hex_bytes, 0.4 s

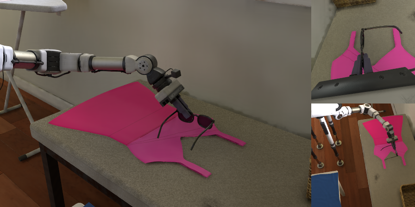R 112 548 1006, 64 69 -33, -47 1 -88, 6. Camera 1140, 0 45 89, 100 0 0

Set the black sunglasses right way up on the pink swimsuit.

4C26BD4B5800800800F20
